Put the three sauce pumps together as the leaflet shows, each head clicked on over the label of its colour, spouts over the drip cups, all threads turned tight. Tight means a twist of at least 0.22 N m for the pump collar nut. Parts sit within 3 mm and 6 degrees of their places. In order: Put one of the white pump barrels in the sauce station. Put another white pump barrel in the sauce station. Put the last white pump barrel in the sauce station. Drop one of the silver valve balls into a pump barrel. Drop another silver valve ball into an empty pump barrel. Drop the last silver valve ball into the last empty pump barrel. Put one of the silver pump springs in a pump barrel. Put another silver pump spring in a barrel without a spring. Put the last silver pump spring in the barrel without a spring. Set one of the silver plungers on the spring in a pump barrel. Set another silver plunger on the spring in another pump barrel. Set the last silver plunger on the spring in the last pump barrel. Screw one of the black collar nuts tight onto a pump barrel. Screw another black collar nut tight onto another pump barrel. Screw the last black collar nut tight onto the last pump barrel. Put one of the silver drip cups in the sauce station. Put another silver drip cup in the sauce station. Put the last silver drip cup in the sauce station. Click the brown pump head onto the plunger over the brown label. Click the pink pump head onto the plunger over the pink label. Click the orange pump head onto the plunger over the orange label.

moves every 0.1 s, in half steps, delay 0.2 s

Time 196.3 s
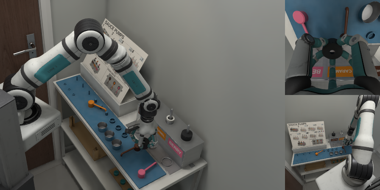C540 R528810529500600500528500596046t500469645i529490645m518525645r482525645l470490645e465668517

R514466514500464500500
R513466516500464500500
R513468516500466500500
R516468515501466498500
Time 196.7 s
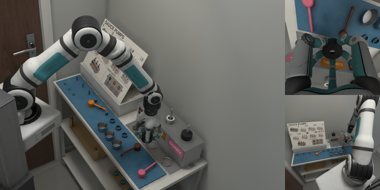C540 R531803533500600500500500600046t500469645i529490645m518525645r482525645l470490645e463666518

R517470516501464498500
R517470518500464500500
R516470519500464500500
R517470518500464500500
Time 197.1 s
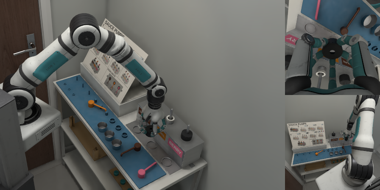C540 R535797537500600500473500596046t500469645i529490645m518525645r482525645l470490645e462665519

R517470518500466500500
R517470518500466500500i483506492m490484492
R517472518500464500500
R518472520502464501500
